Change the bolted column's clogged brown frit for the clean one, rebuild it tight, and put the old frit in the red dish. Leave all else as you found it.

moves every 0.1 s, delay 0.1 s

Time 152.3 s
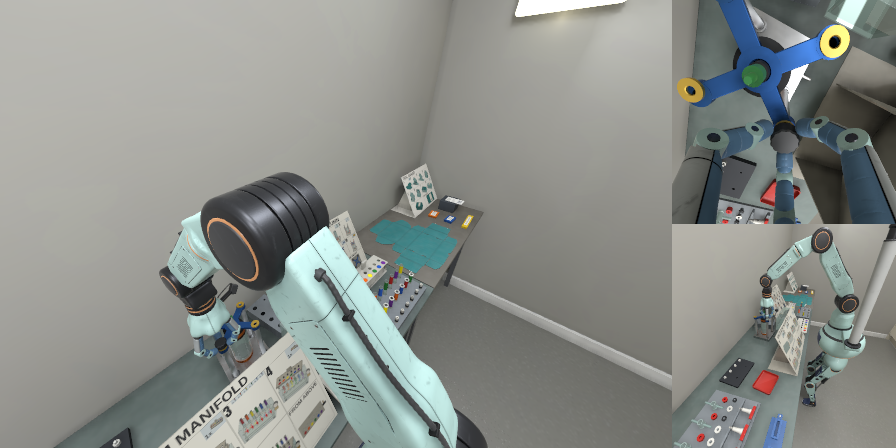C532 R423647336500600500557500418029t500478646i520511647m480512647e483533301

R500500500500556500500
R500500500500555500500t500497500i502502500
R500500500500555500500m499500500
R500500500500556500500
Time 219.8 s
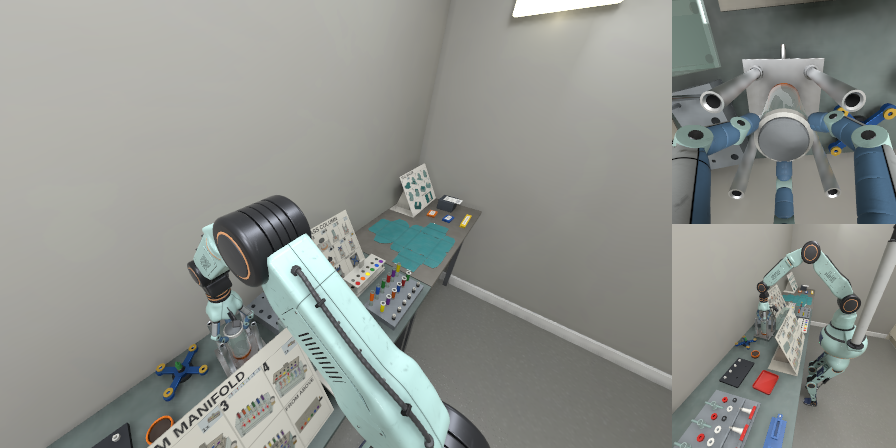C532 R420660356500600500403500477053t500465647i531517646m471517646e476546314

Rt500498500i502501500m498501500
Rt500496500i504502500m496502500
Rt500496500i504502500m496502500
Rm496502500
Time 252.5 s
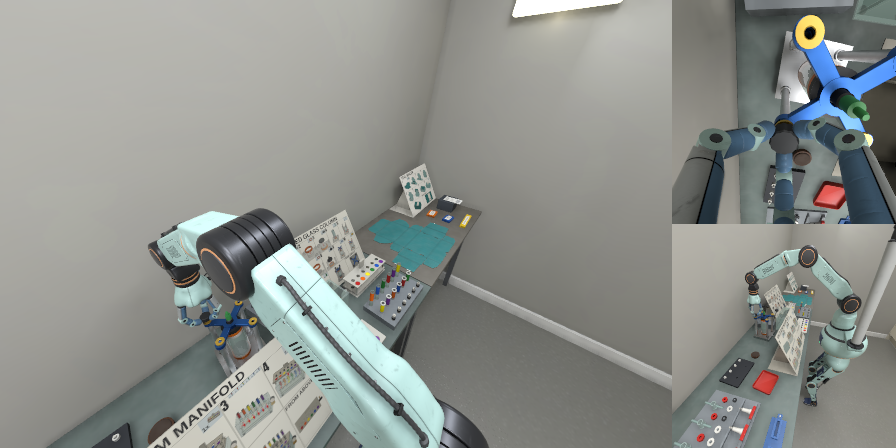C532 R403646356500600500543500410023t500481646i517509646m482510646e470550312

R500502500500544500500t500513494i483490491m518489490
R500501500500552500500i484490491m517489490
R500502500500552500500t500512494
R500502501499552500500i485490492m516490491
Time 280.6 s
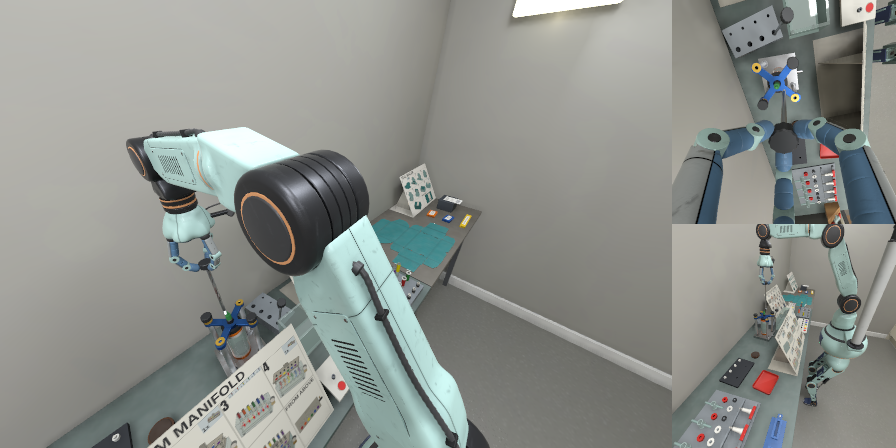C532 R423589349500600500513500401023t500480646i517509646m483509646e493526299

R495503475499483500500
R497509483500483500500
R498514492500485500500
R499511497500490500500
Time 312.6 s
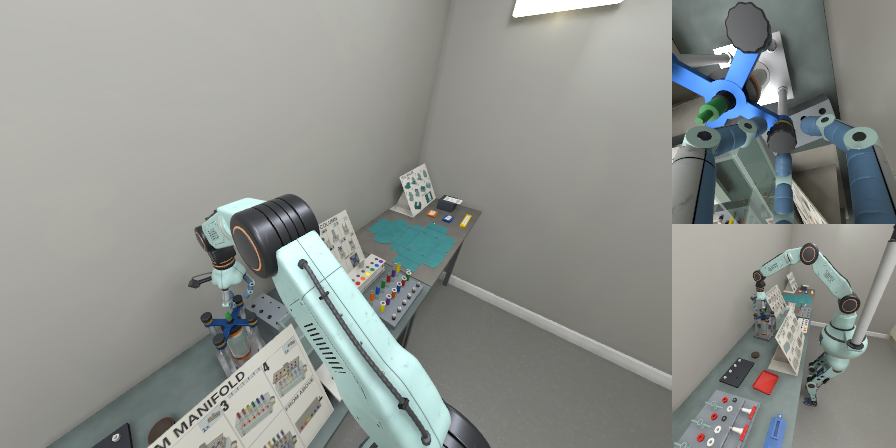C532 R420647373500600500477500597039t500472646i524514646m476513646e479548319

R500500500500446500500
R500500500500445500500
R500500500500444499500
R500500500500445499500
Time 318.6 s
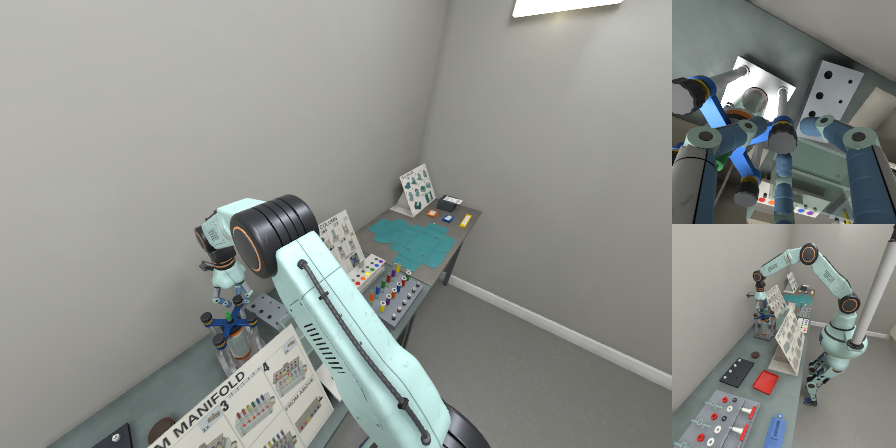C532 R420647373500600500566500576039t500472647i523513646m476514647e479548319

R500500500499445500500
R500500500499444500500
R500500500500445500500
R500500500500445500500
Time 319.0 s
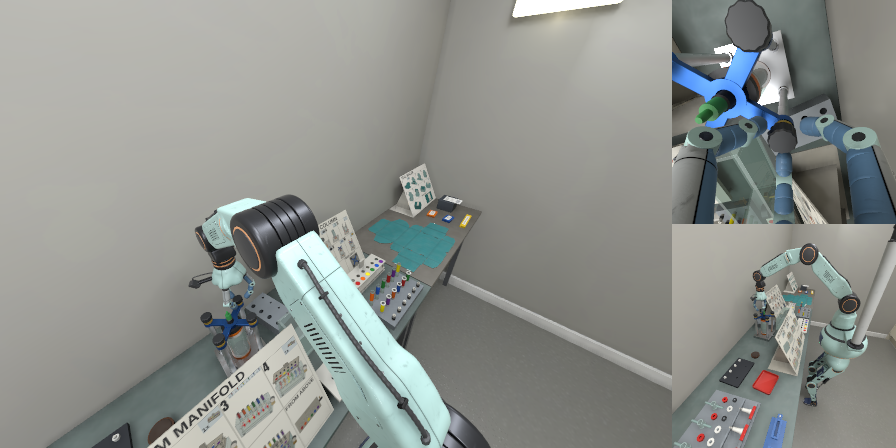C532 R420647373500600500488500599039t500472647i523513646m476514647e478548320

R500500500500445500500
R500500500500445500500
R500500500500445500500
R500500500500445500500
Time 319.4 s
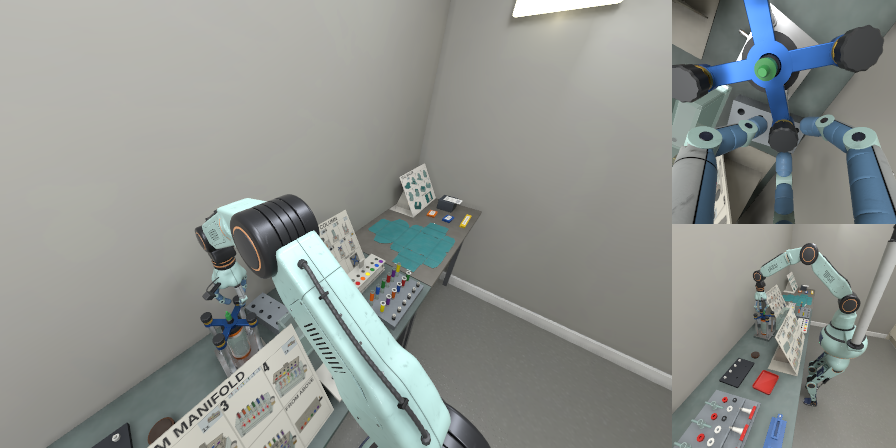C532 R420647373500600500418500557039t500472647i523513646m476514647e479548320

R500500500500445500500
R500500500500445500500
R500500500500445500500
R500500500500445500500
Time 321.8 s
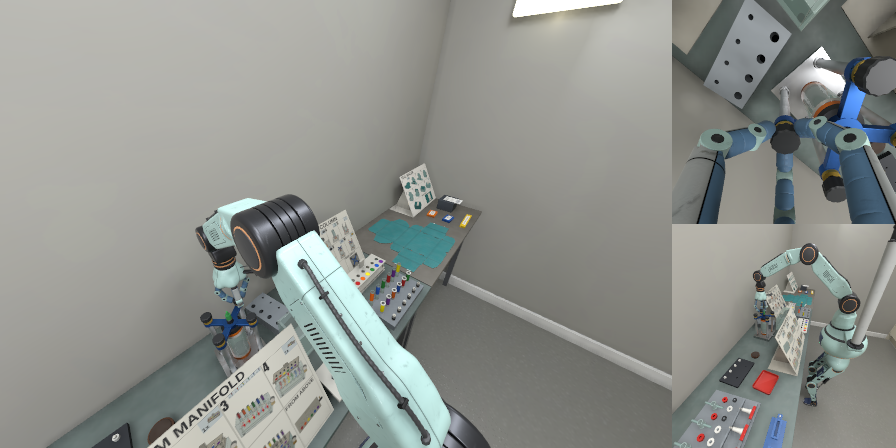C532 R421647373500600500447500415024t500482646i519509647m483511646e479548320

R499499500500555500500
R499499500500554500500
R499499500500555500500
R499499501500555500500
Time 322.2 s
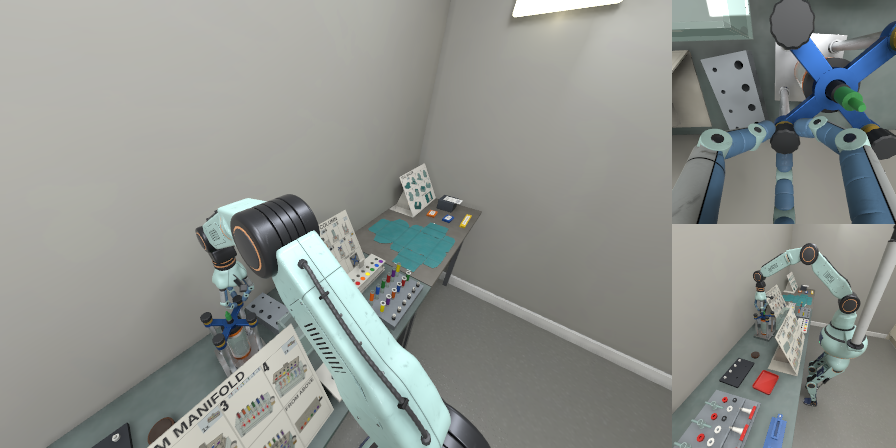C532 R421647373500600500402500481024t500481647i518509647m483510646e479548320

R498499501500555500500
R498499501501555500500
R499500501501555500500i481494491m514490493
R499499501500555500500
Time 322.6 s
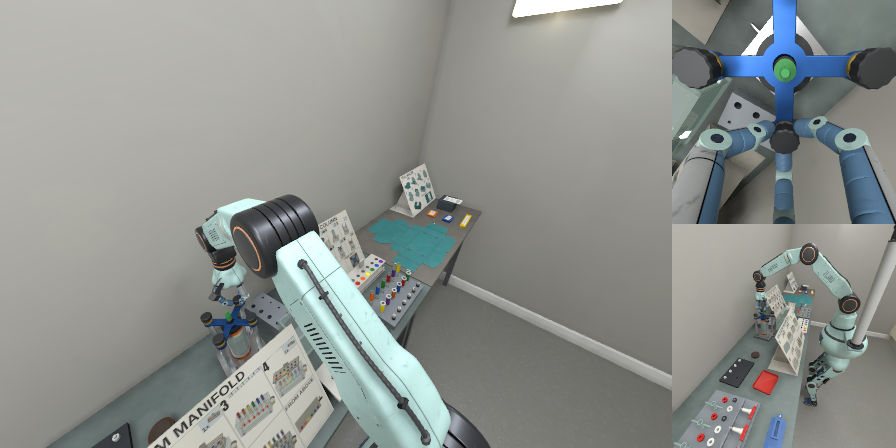C532 R421647372500600500420500560024t500481647i518509646m482510646e478548320

R499499502500556500500
R499500502500556500500
R500499502501555500500
R500499502501554500500
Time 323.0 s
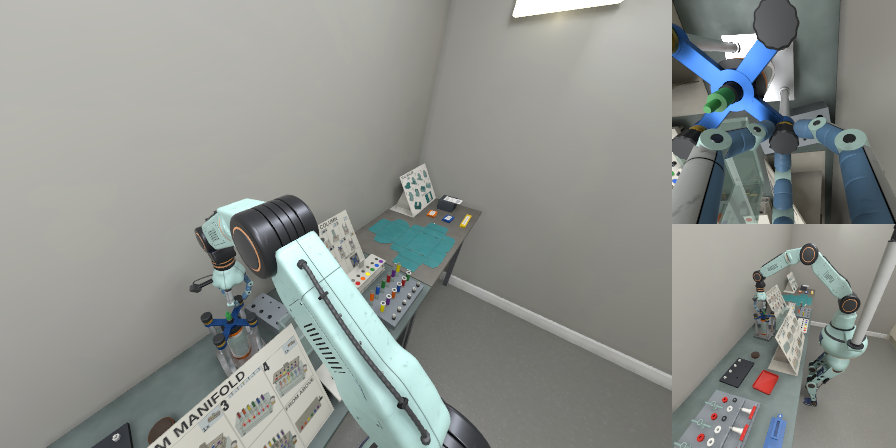C532 R420647372500600499491501600024t500481647i517510646m481509646e478548320

R500500502500555501500
R501500501500555501500
R501499501500555500500i484493492m516491492
R501500501500555499500
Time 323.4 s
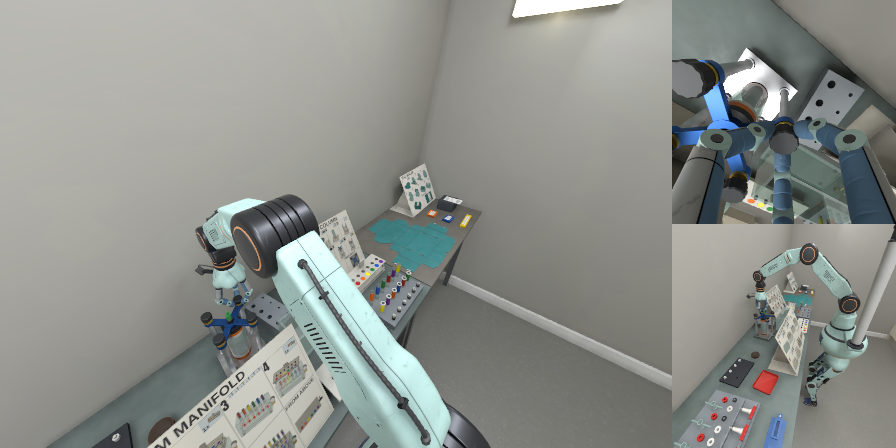C532 R420647372500600500567501574024t500481647i517510646m481509646e479548320

R501500501500555500500
R501499501501555500500
R501499500500555500500
R500500500500551500500t500510495i488495494m512493494
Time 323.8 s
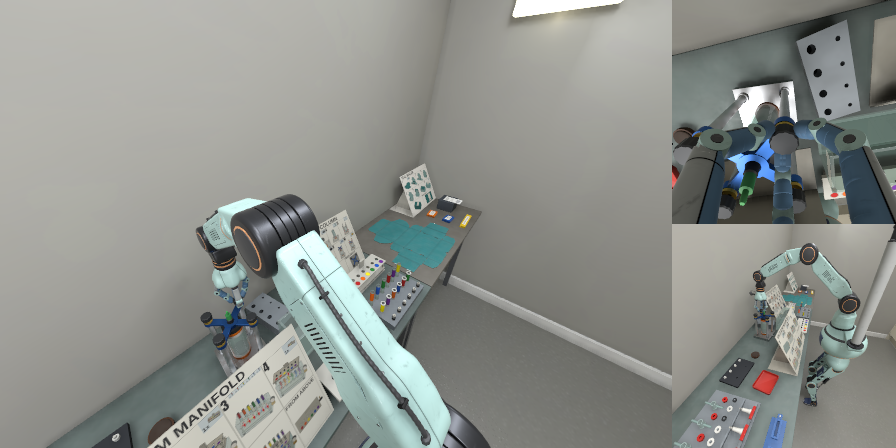C532 R420647373500600500600500490024t500481647i517510646m481509646e479548320

R500500500500535499500t500503498i496498498m504497498
R500499500500512499500t500499500i501500500m499500500
R500499500500482500500t500497500i502502500m497501500
R500500500500457501500t500495500i504503500m496502500
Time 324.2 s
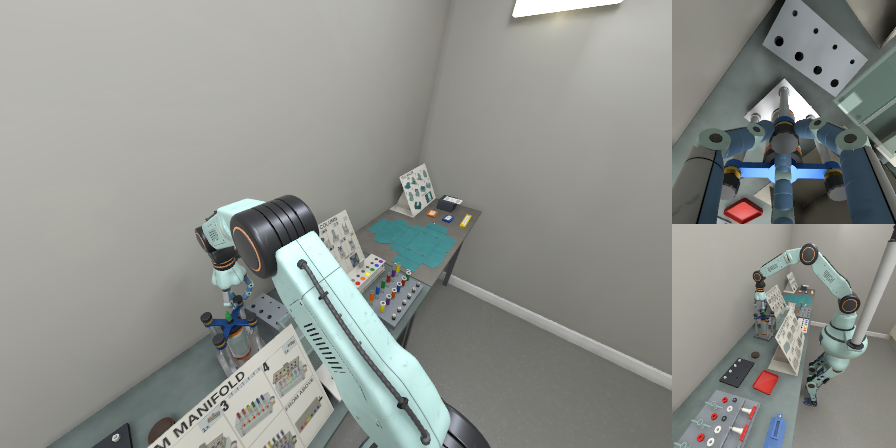C532 R420647373500600500590500456027t500480647i519511647m480510647e479548320

R500500500500447500500t500492500i506503500m495505500
R500500500500445500500t500494500i505502500
R500500500500445500500t500497500i503501500m499502500
R500500500500445500500
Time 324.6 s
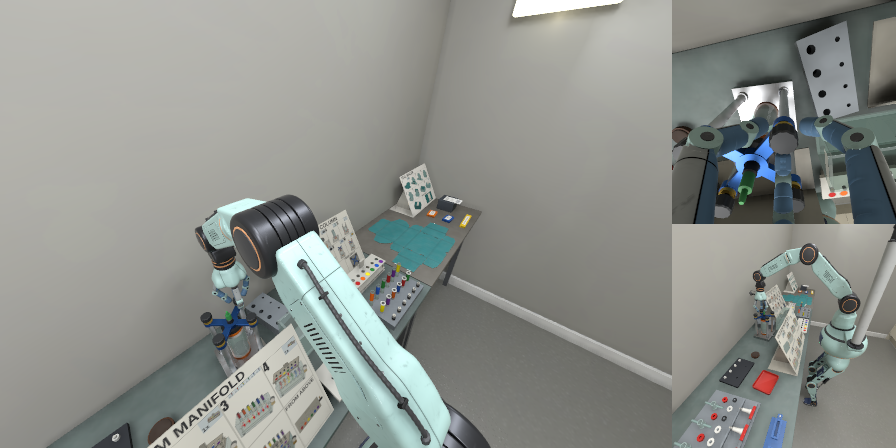C532 R420647373500600500597500523039t500473647i523514647m476513647e478548320

R500500500500445500500
R500500500500445500500
R500500500500445500500
R500500500500445500500
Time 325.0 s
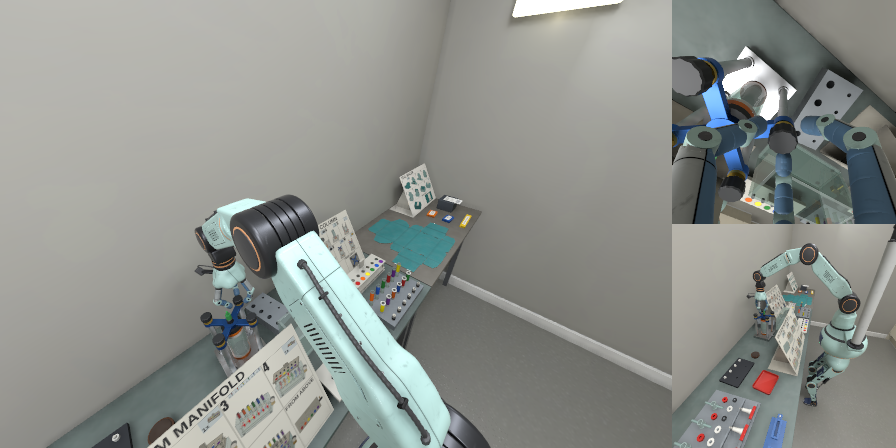C532 R420647373500600500539500592040t500472647i524514647m476514647e478548320

R500500500500445500500
R500500500500445500500
R500500500499445500500
R500500500499445500500
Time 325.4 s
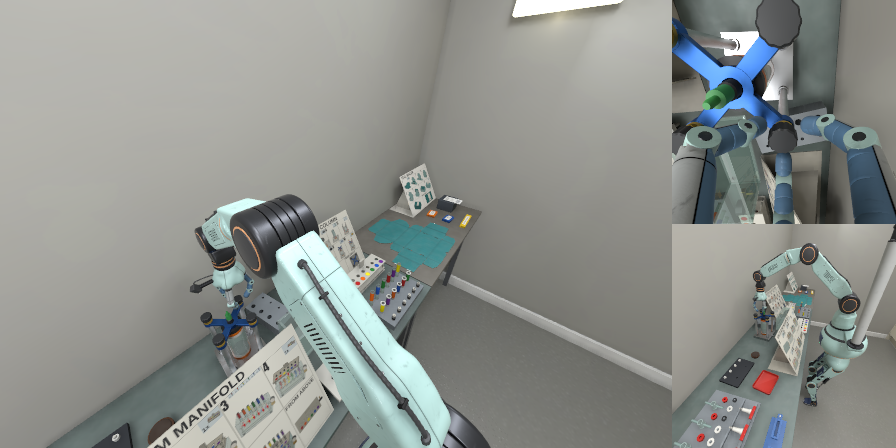C532 R420647373500600500467500595040t500472647i524514647m476514647e479548319

R500500500500444500500
R500500500500445500500
R500500500500445500500
R500500500500445500500
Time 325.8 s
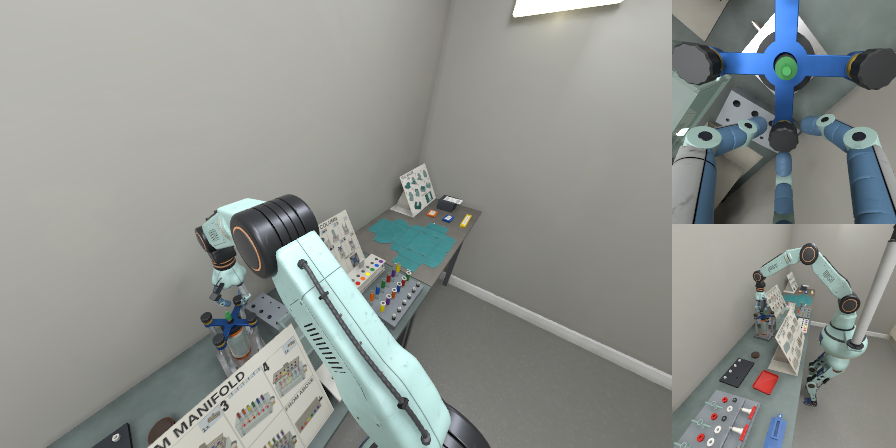C532 R420647373500600500408500540040t500472647i524514647m476514647e478548320

R500500500500445500500
R500500500500445500500
R500500500500445500500
R500500500500445500500
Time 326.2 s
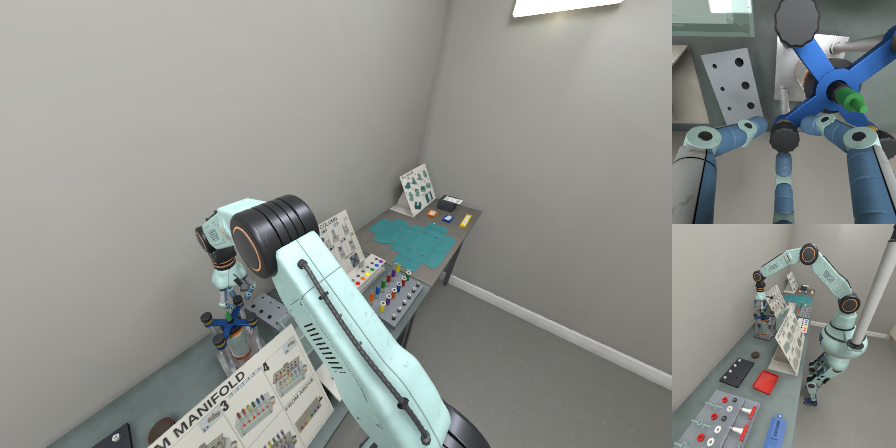C532 R420647373500600500409500458040t500472647i524514647m476514647e478548320

R500500500500445500500
R500500500500445500500
R500500500500445500500
R500500500500444500500t500505500i495498500m505498500
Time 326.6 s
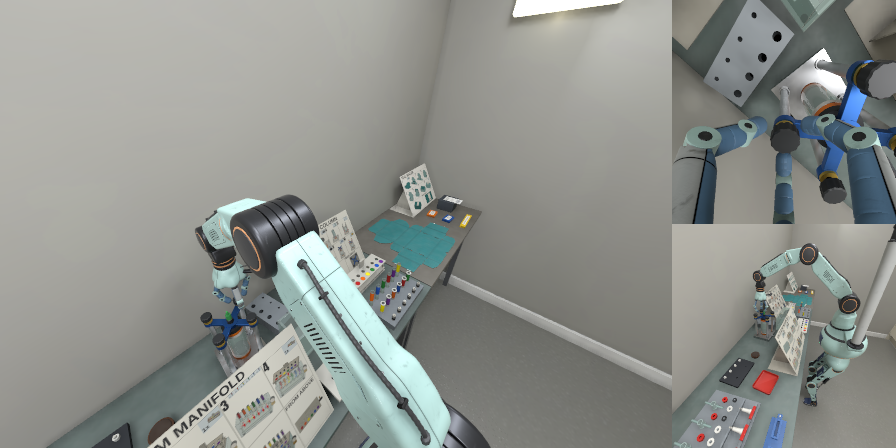C532 R420647373500600500470500405040t500472647i524514647m476514647e478548320

R500500500500445500500
R500500500500449500500t500505500i495497500m505497500
R500500500500468500500t500505500i495497500m505497500
R500500500500488501500t500505500i496497500m505497500
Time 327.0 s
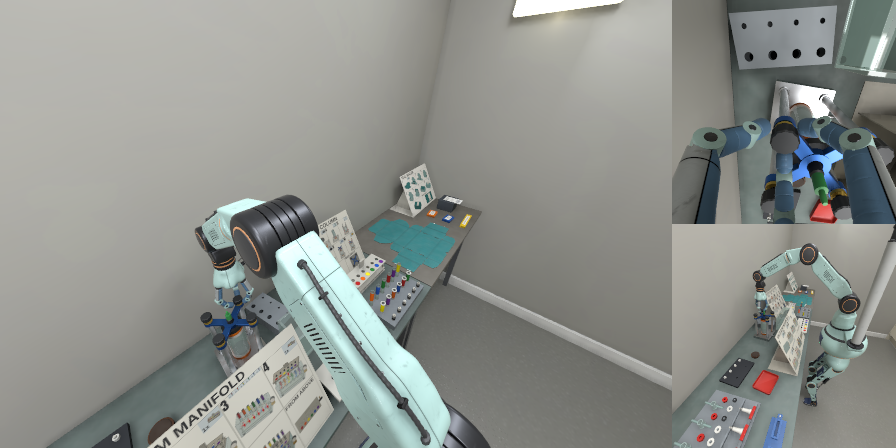C532 R420647373500600500548500413030t500477647i520512647m480512647e478548320

Rt500505500i500499500m501500500
Rt500502499i496497498m505498498
R500501500500504500500t500507496i489493494m512494494
R500500500500522499500t500513493i481489490m519490489
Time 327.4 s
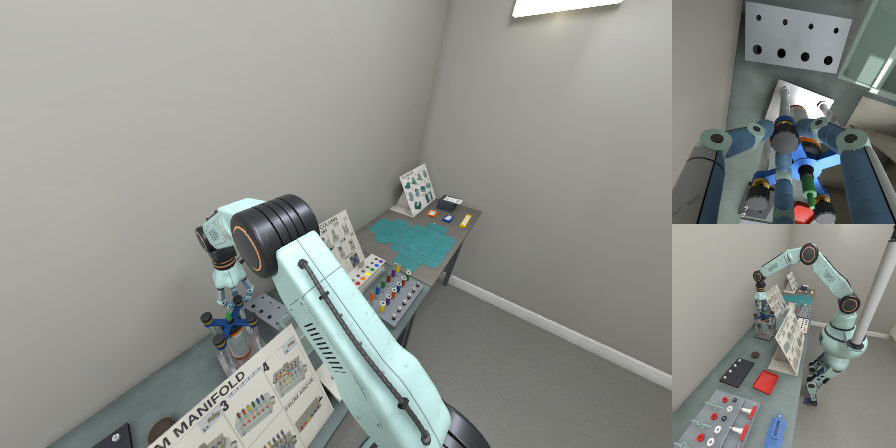C532 R420647373500600500557500418026t500480647i519511647m481511647e479548320

R500500500500541500500t500517491i477487486m523487486
R500500500500550500500t500516492i477488487m522487487
R500499500500552500500i477489487m521487488
R500499500500552500500
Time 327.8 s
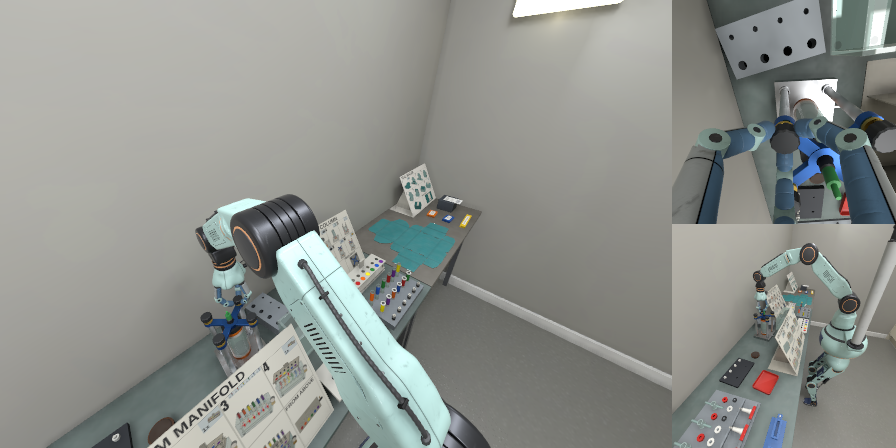C532 R420647373500600500510500400023t500481646i518509646m483510646e479548320

R500499500500552500500m520487488
R500499500500552500500
R500499500500552500500
R500499500500552500500
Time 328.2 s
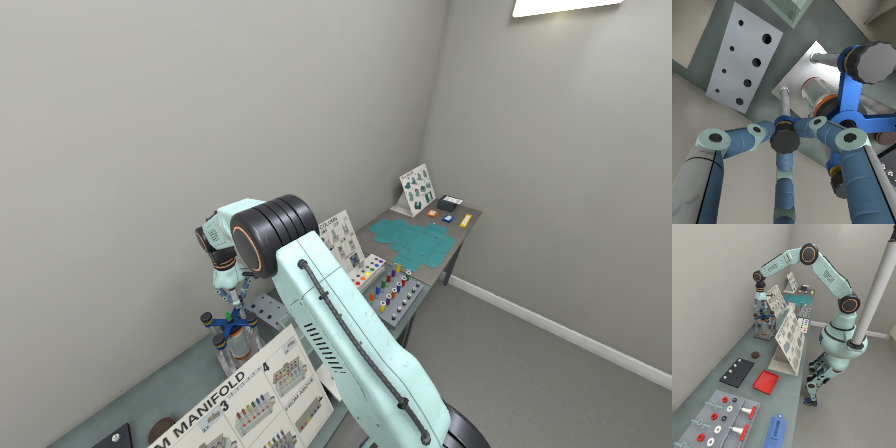C532 R421647373500600500429500429023t500481646i518509646m483510646e479548320

R499499500500552500500i476490487
R499499500500552500500
R499499500500552500500
R499499500500552500500
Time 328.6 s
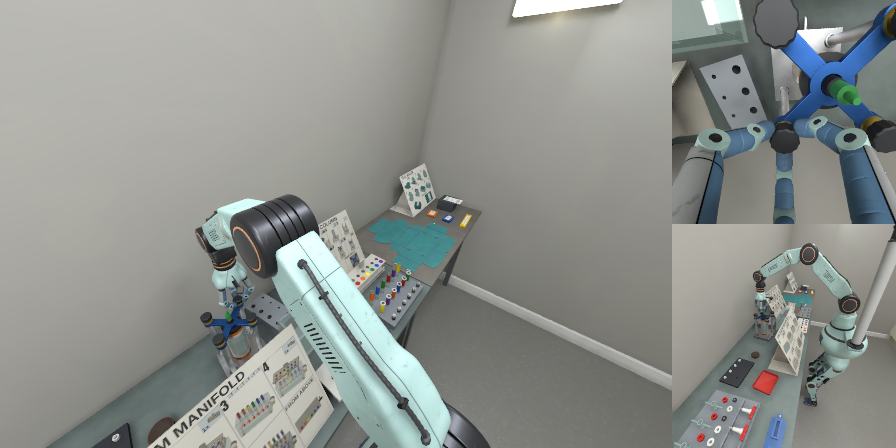C532 R421648373500600500400500491023t500481646i518509646m483510646e478548320

R499499500500551500500i476491487m520486488
R499499500500552500500
R499499501500553500500
R499499501500551500500
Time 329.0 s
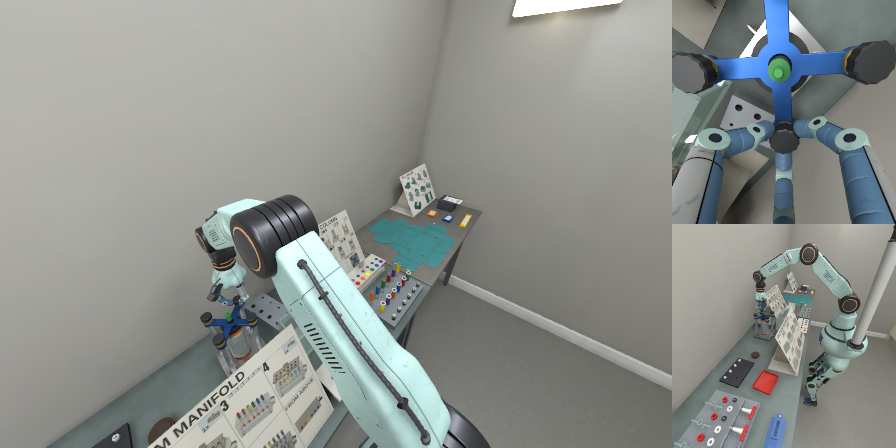C532 R421648372500600500423500564023t500481646i518509646m483510646e478548320

R499499501500552500500
R499499501501552500500
R499499501501548500500i476493488m519485488
R499499500500531501500i474495487m517484488
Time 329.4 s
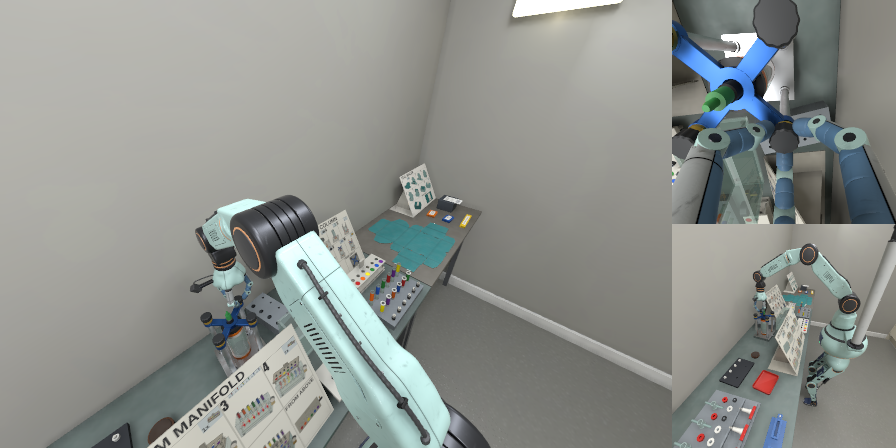C532 R421648372501600500490500599023t500481646i519507646m484511646e478548320

R499499501
Ri473498487m516481488
hold
Rt500513495i480495491m514488492
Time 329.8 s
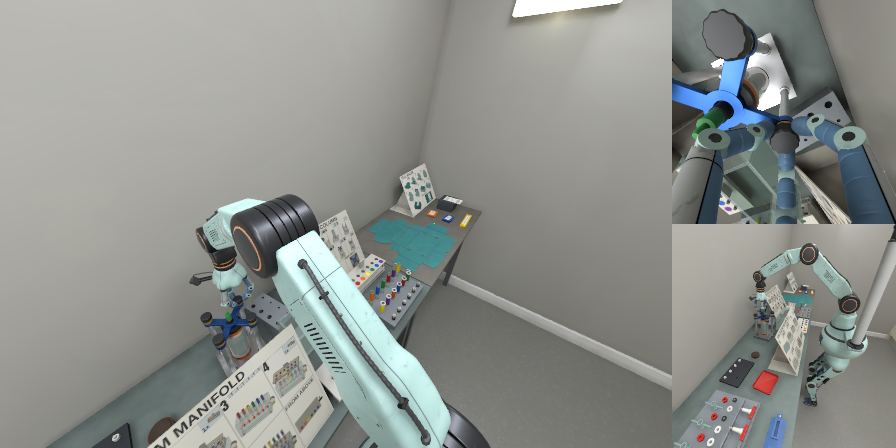C532 R421648372500600500517500599023t500481646i519506646m485512646e479548320

Rt500504499i493499498m504495498
Rt500499500i501500500m499500500
Rt500497500i502502500m497501500
Rt500495499i504503499m496502499
Rt500494499i505506500m493502499
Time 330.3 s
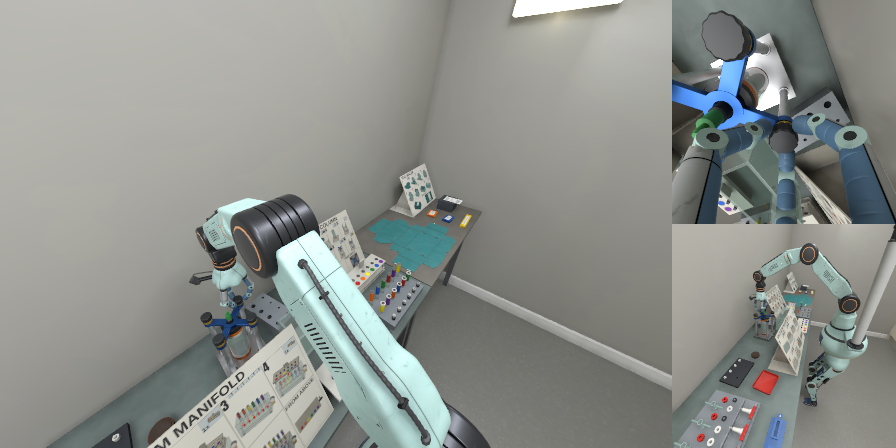C532 R420647373500600500517500599028t500477647i521507646m483514647e479548320

Rt500494500i503506501m494501500
Rt500498501i501505501m495500501
hold
Rt500501500m499499500
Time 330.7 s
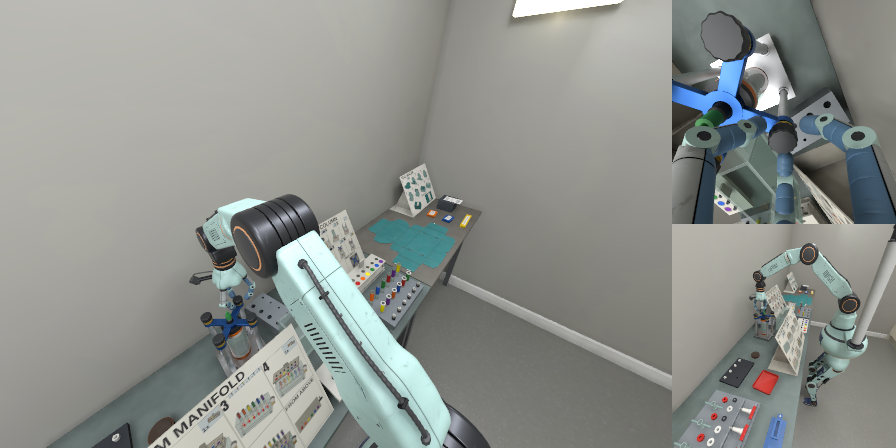C532 R420647373500600500517500599039t500472647i524513647m476515647e479548320

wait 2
R500493500
R500485500
R500477499
R500472498500498500500
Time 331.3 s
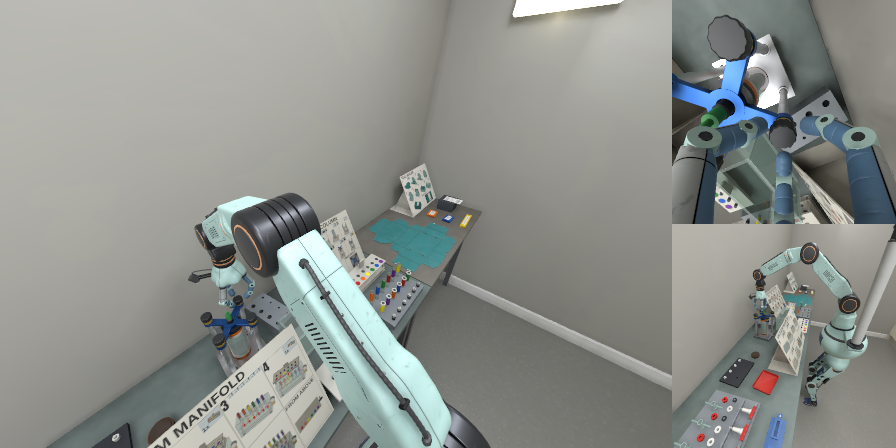C532 R420644373500600500517500599039t500473646i524513647m476514646e479547319

R500475493500488500500
R499483487500475500500
R499491482500461499500
R500496480500452499500
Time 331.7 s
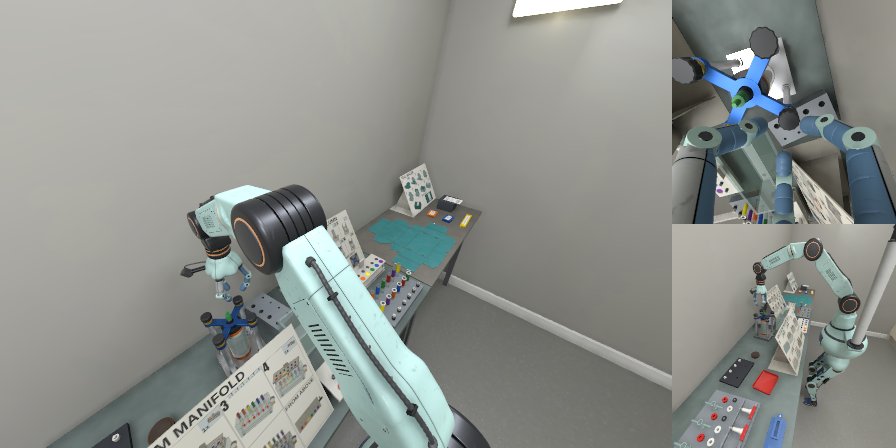C532 R420634369499600500498500600039t500473646i524513647m476514646e482542315

R500499480500448500500
R500499480500447500500
R500500480500447500500
R499500480499447500500
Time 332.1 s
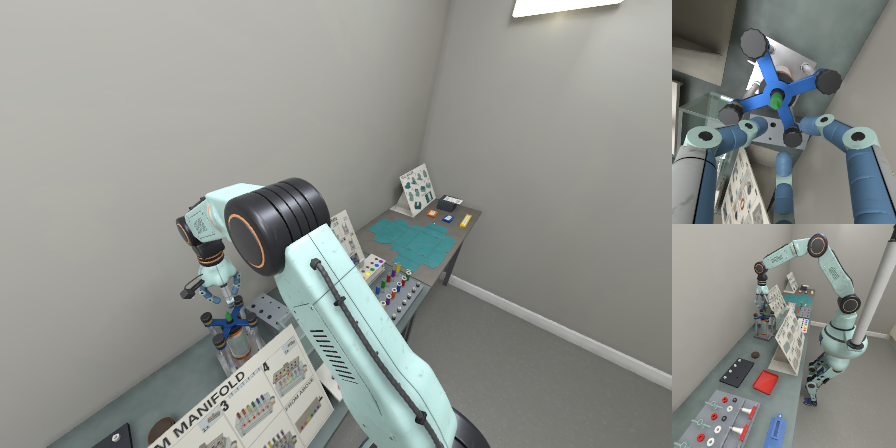C532 R420633361500600500429500570039t500473646i524513647m476514646e483537310

R499500480499447500500
R500500481500447500500
R500500480500447500500
R500500480500447500500
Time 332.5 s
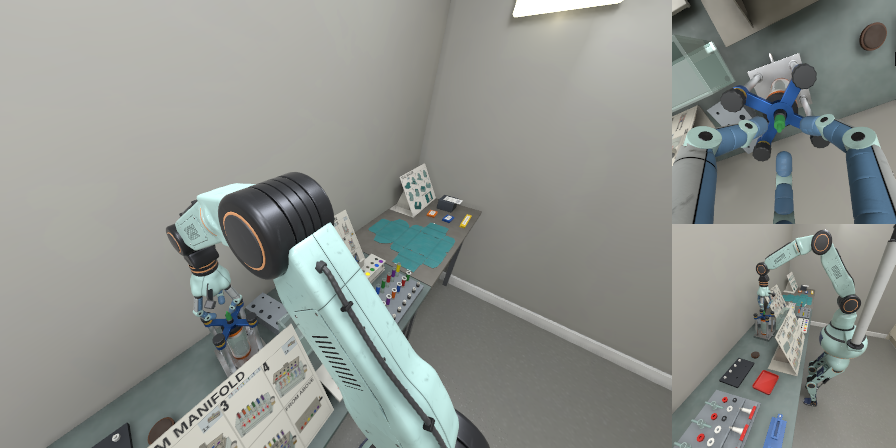C532 R420633352500600500400500498039t500473646i524513647m476514646e484534306

R500500480500447500500
R500500480500447500500
R500501481500447500500
R500503484500451500500
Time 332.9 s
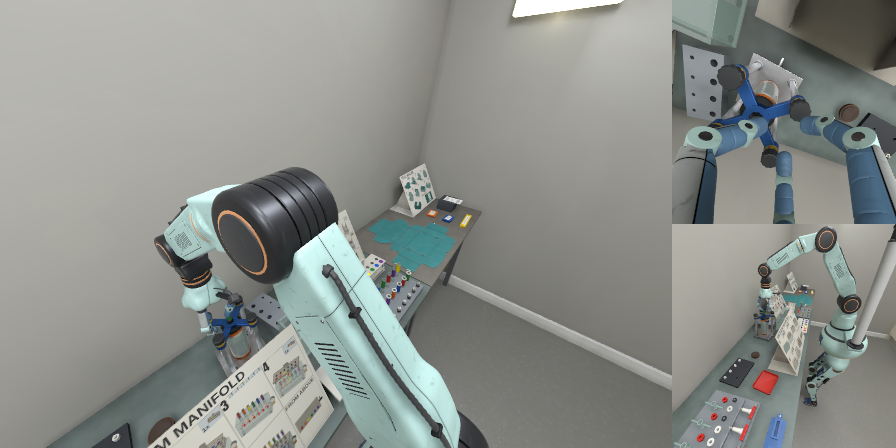C532 R420633342500600500440500420039t500473646i524513647m476514646e486531301

R500503491500470500500
R499501497500489500500
hold
hold
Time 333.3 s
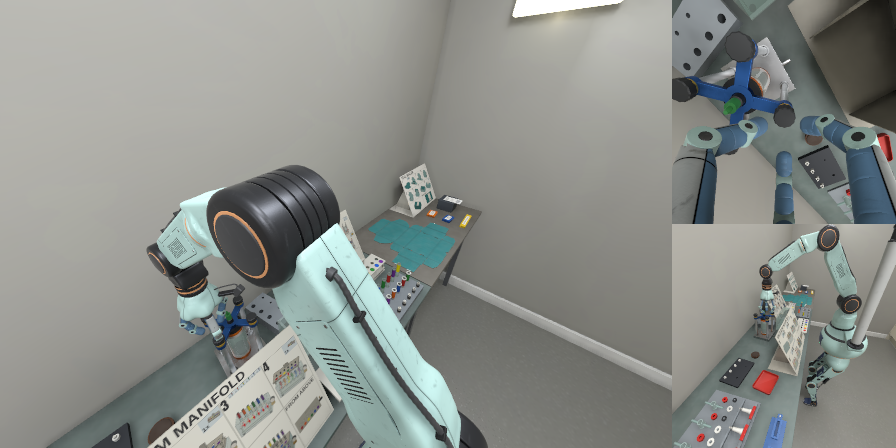C532 R420634339500600500474500404039t500473646i524513647m476514646e486530300

R501505500500495500500
R501509500500488500500
R500511500500486500500
R500511500500486500500
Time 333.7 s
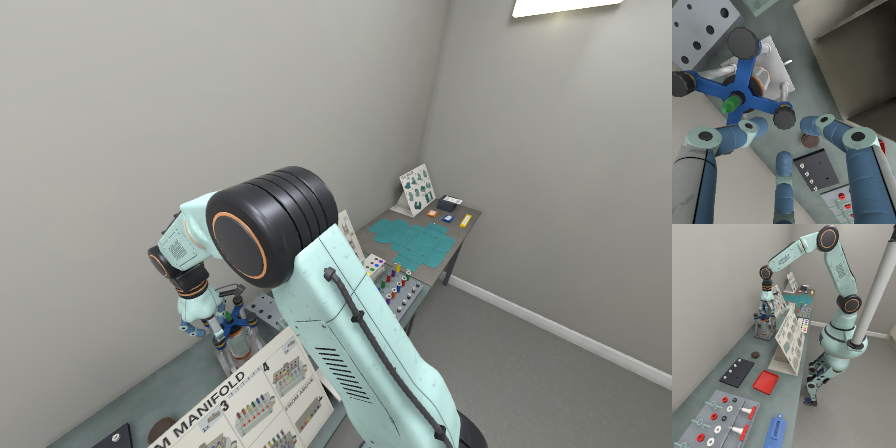C532 R420636339500600500482500402039t500473646i524513647m476514646e485531300

R500512500500486500500
R500511500500486500500
R501511500500485500500
R500511500500485500500
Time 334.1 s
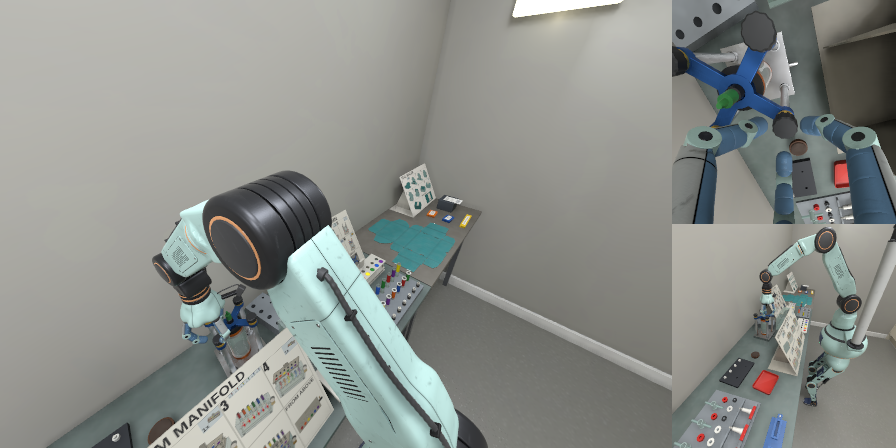C532 R420641339500600500504500400039t500473646i524513647m476514646e484533301

R500511500500486500500
R500510500500487500500
R500506500500492500500
hold
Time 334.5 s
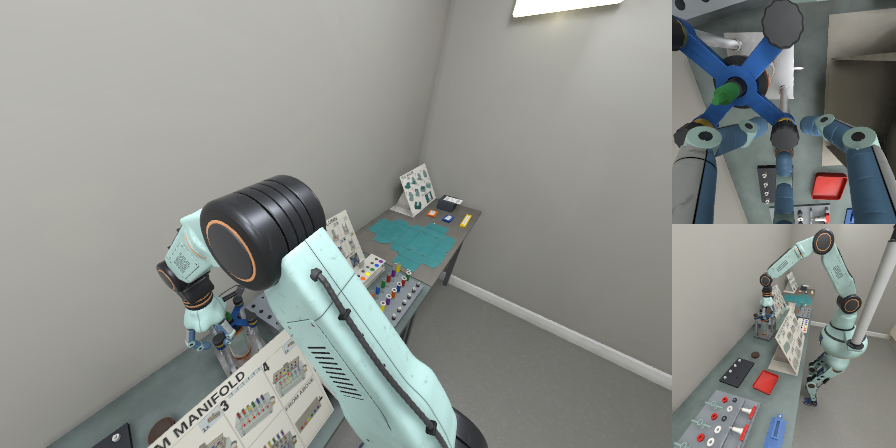C532 R420646339500600500527500404039t500473646i524513647m476514646e482534302

hold
R500500500t500504500i495498500m504498500
hold
Rt500504500i495498500m504498500
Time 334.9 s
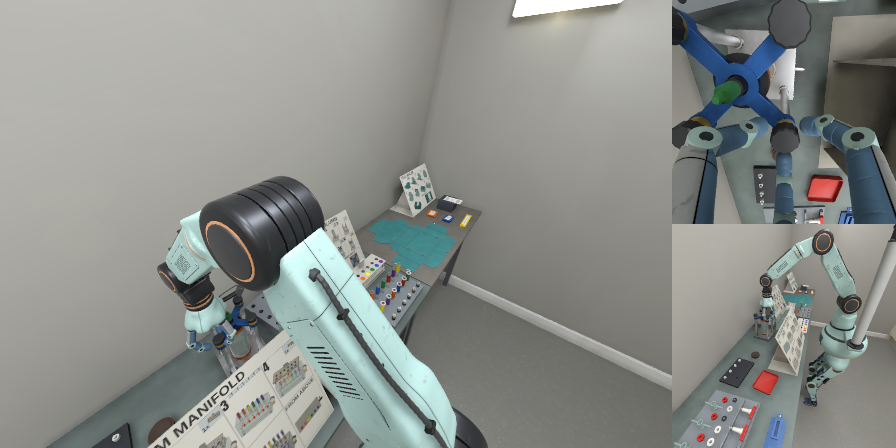C532 R420646339500600500527500404035t500475646i522513647m478513646e482534302

Rt500504500i495497500m504498500
Rt500504500i495497500m504498500
Rt500504500i500499499m504498500
Rt500500501i498498499m500499500
